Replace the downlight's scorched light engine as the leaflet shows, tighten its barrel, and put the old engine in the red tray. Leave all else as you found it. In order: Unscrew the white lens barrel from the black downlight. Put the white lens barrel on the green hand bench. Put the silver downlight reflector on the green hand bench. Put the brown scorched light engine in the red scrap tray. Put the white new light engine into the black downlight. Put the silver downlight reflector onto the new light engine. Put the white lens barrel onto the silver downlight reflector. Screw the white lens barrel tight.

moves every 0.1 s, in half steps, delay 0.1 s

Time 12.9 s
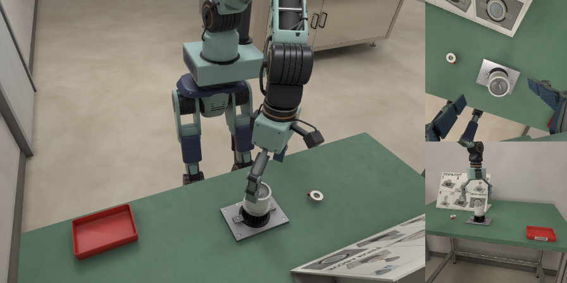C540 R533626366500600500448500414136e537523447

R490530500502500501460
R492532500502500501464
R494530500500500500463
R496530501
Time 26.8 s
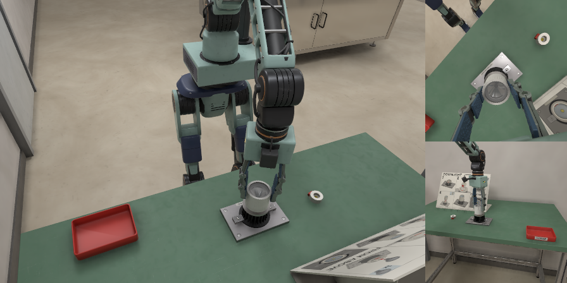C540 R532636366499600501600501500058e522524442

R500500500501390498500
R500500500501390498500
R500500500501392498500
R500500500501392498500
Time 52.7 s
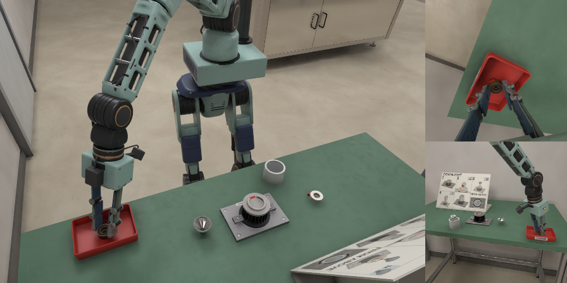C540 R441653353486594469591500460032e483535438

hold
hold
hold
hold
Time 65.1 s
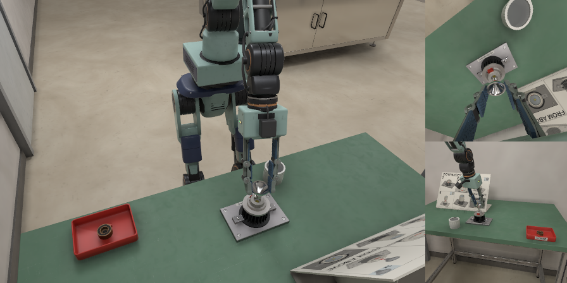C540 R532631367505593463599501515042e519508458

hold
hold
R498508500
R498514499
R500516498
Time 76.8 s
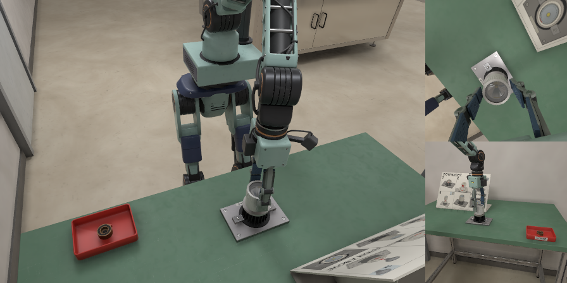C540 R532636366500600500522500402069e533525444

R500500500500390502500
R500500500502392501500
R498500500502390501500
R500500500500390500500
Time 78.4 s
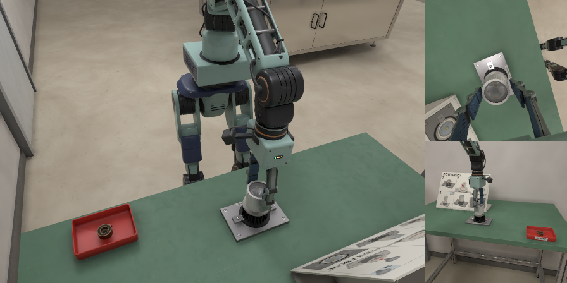C540 R532636366500600500460500592069e505525440

R500500500500392500500
R500500500500398500500
R500500500500412500475
R500500500500444500500
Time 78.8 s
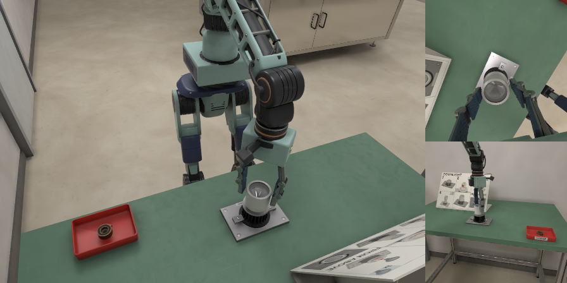C540 R532636366499600500406500535069e500528438

R500500500500484500500
R500500500500540500500
R498502500500588500500
R498502500500608500500
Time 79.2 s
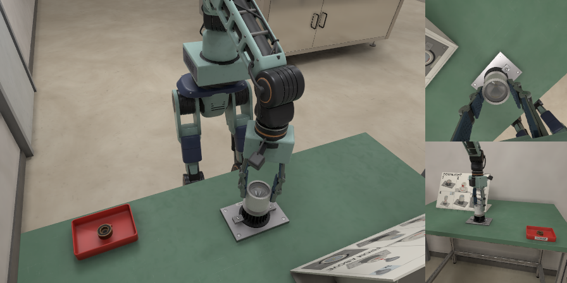C540 R532636366500600500405500532058e500528439

R498502500500610500500
R498502500500612498500
R498500500500612498500
R498500500500610500500
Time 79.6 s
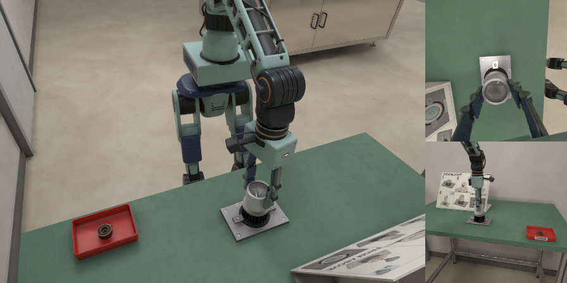C540 R532636366500600500451500587057e505526439

R498500500500610500500
R498500500498612500500
R498500500498612500500
R498500500500610500500
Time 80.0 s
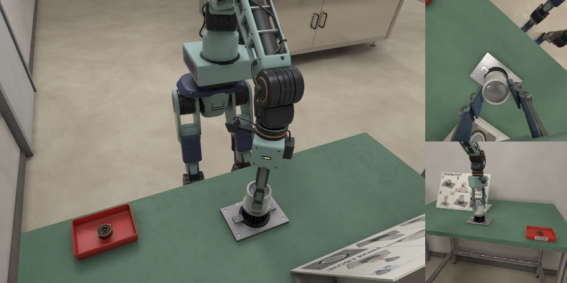C540 R532636366500600500531500595057e512524440

R498500500500610500500
R498500500500612500500
R498500500500610500500
R498500500500610500500
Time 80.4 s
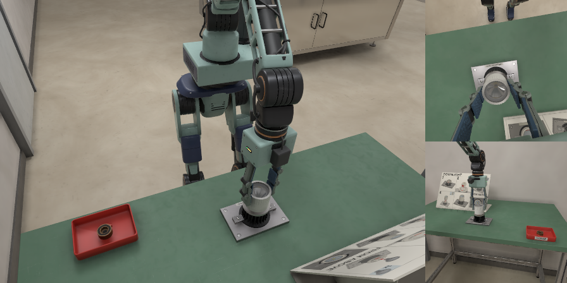C540 R532636366500600500591500541057e518523442

R500500500500610500500
R500500500500612498500
R500500500500610498500
R500500500498610499500
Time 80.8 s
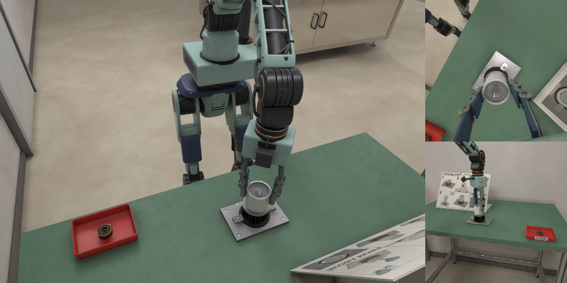C540 R532636366499600500592501460057e525524442

R500500500498610499500
R500500500498610499500
R500500500498610499500
R500500498498606499500
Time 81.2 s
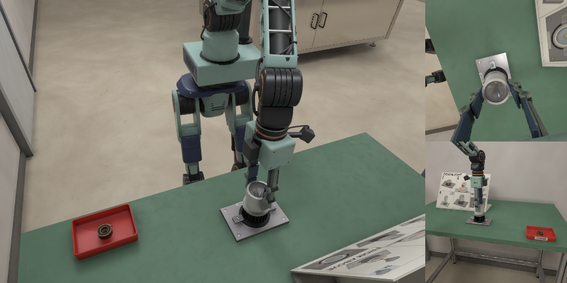C540 R531636366499600501533501406057e532525443

R501500498498594499512
R501500498498558500500
hold
R500502502498502500500
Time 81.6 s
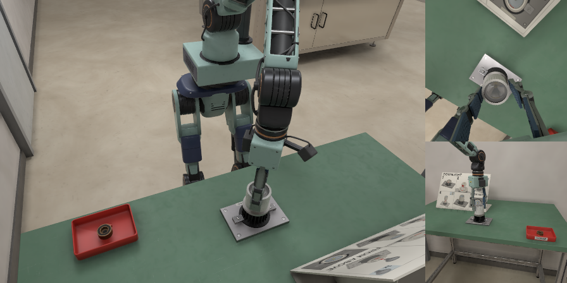C540 R531636366500600501469500405068e537527444

hold
R500500500
hold
hold
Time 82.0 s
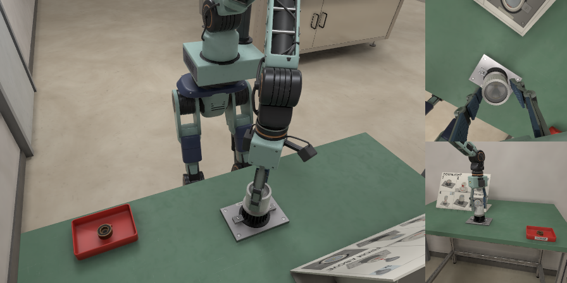C540 R531636366499600500468499405070e537526444

hold
R500500500500454500500
R500500500500408500500
R498498500500390502500
R498500500500390502500
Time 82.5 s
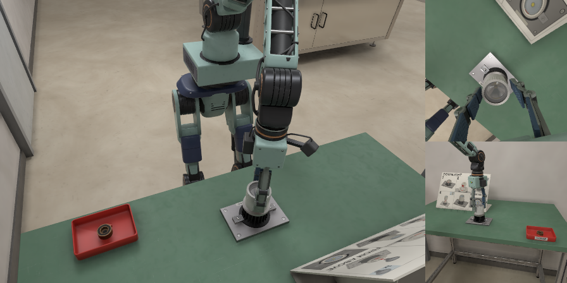C540 R532636366500600500501500400070e534525444

R500500500502390501500
R500500500502390501500
R500498500500390500500
R500500500500390500500
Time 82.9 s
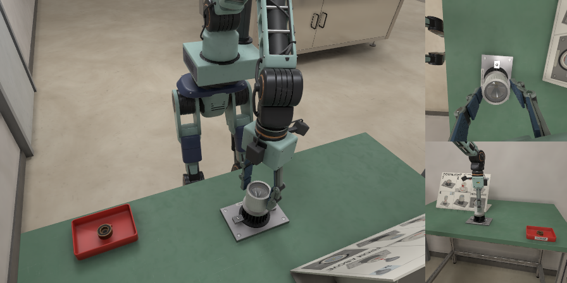C540 R531636366499600500575501434070e528524443

R500500500500390500500
R500502500500388502500
R500500502500388502500e461500493
R500500502502390501500
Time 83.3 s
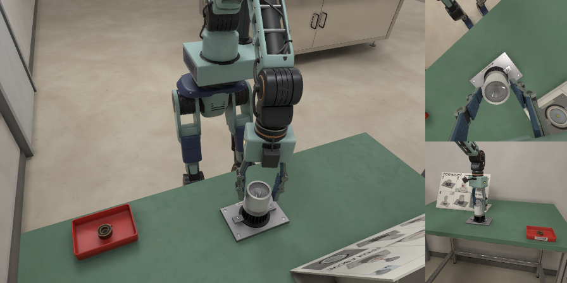C540 R531636366499600500599501510070e521523442

R498500500502392500500
R500500500500390500500
R500500500500390500500
R500500500500388502500
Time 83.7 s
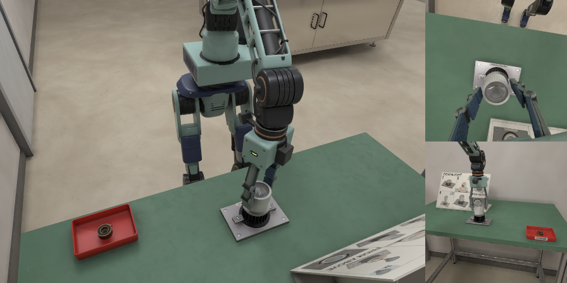C540 R532636366500600500559500580070e513524441

R500502500500390502500
R500500502500390500500
R500500502502390500500
R500500500500390500500
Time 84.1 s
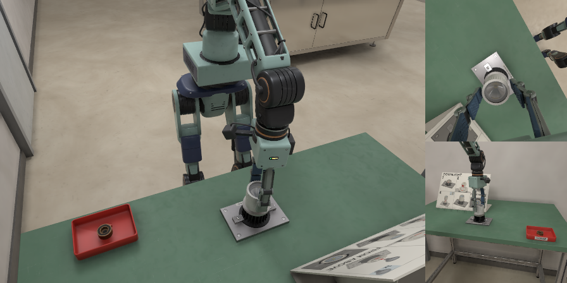C540 R532636366499600500480500598070e507525440

R500502500500392500500
R500500500500392502500
R500500500500398502500
R500500500500412500475
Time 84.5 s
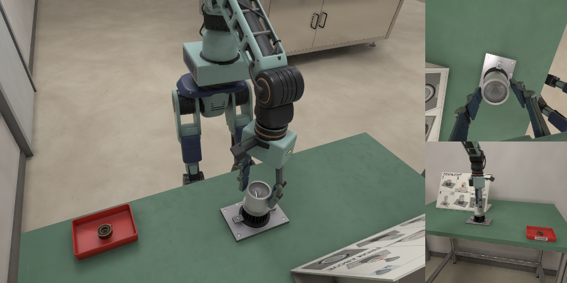C540 R532636366499600500415499552070e501528439

R498500500500444500500
R500500500500484500500
R500502500500540500500
R498502500500588500500
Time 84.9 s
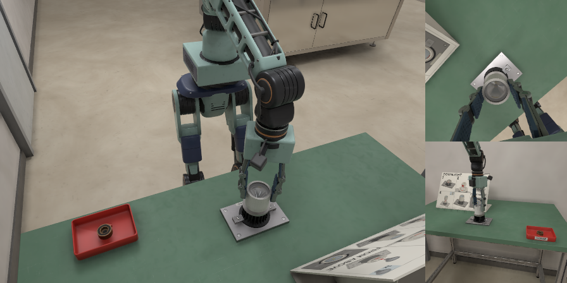C540 R532636366500600500401500515058e498529438

R498502500500608500500
R498502500500612498500
R498502500500612498500
R498502500500612498500
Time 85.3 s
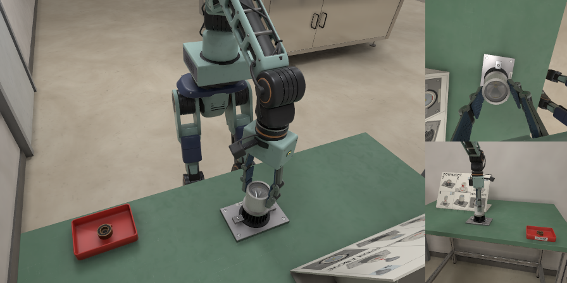C540 R532636366499600500434500575058e503527439

R498500500500612500500
R498500500500610500500
R498500500500610500500
R498500500500612500500
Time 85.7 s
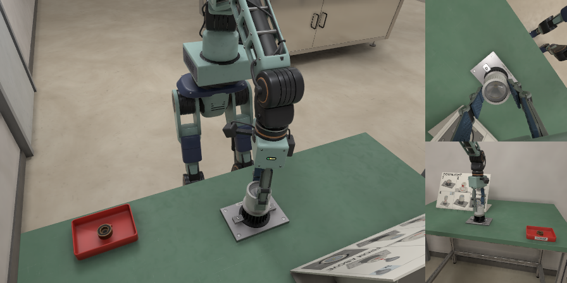C540 R532636366500600500510500599058e510525440

R498500500500610500500
R498500500500608500500
R498500500500610500500
R498500500500612500500
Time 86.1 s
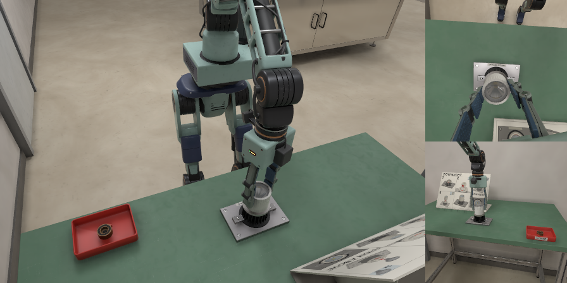C540 R532636366500600500580500559058e516524441

R498500500500612500500
R500500500500612500500
R500500500500608498500
R500500500500608498500
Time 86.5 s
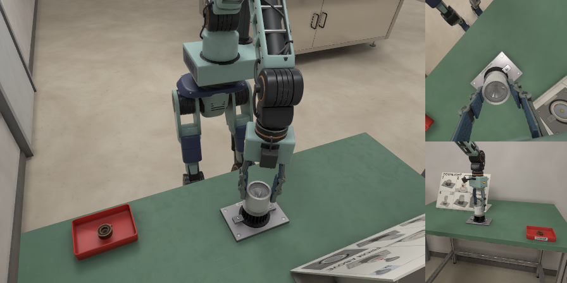C540 R532636366499600500598501479058e523524442

R500500500500610498500
R500500500498612499500
R500500500498612499500
R500500500498608499500
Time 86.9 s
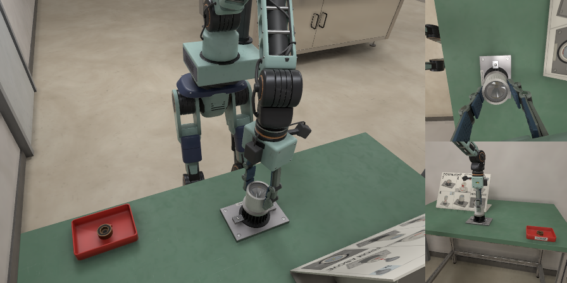C540 R531636366499600501551501414058e530525443

R500500500498604499500
R501500498498594499511
R501500498498556500500
R501500498498520500500
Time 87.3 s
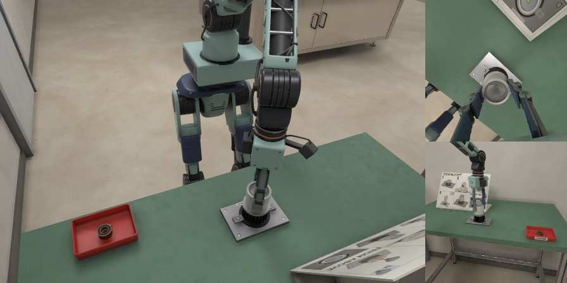C540 R531637366500600501477501403058e536527443

hold
hold
hold
R500500500498452500500
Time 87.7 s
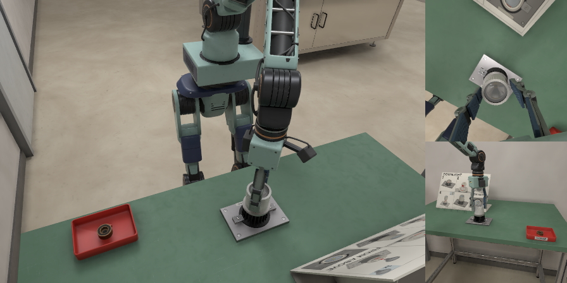C540 R531637366500600500468500405069e537527444

R500500500500408502500
R498500500500390502500
R500500500500390500500
R499500502500390500500
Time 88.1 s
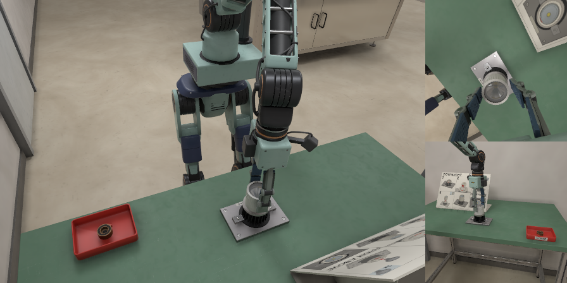C540 R532637366499600500522500403069e533525443

R498500500500390502500
R500500500500390502500
R502500500500388502500
R500500500500388500500
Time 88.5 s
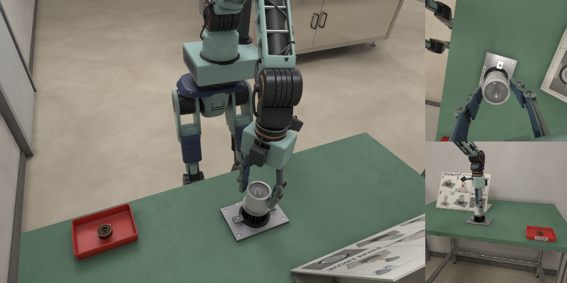C540 R532637366499600500587501450069e526524443

R500500500502390500500
R498500500502390501500
R500500500500390502500
R500500502500390500500
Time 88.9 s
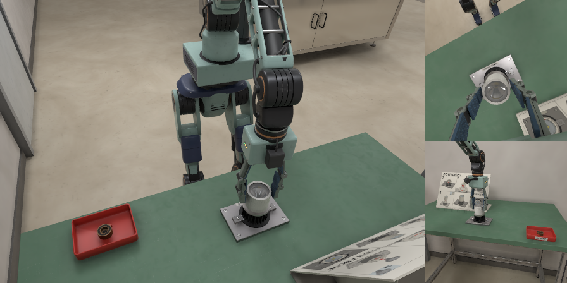C540 R531636366499600500595501531069e519524441

R500500502500390500500
R500500500500390502500
R500500500500390502500
R500500500502390500500
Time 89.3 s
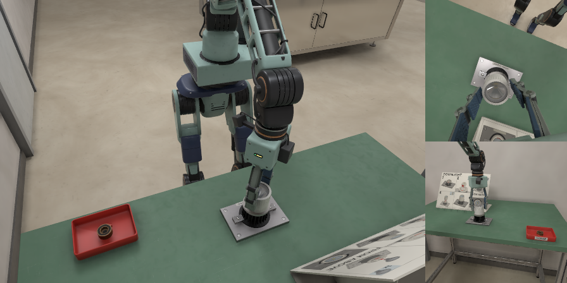C540 R532636366499600500531501595069e511524440

R498500500502390500500e461510493
R500500500500390500500
R500502502500394500500
R500500500500422500500
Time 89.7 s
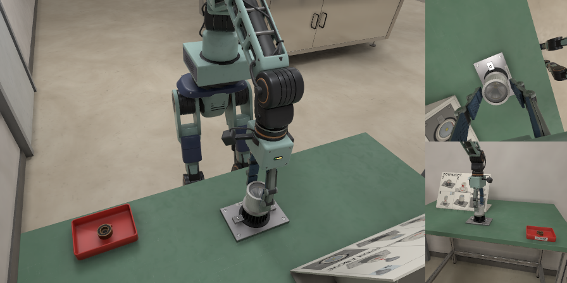C540 R532636366500600500452500588069e504526439

R500500500500456500475
R500500500500478500500
R500502500500496500500
R498500500500542500500
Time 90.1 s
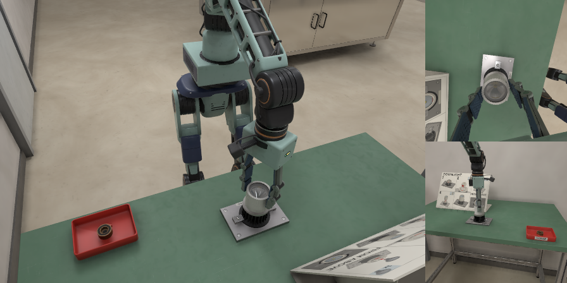C540 R532636366500600500427500568057e502527439

R498500500500588500500
R498500500500608500500
R498500500500612500500
R498500500500612500500
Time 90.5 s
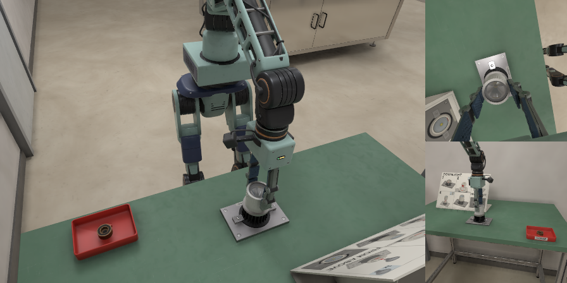C540 R532636366500600500470500595057e506526439

R498500500500614500500
R498500500498612500500
R498500500498614500500
R498500500500612500500
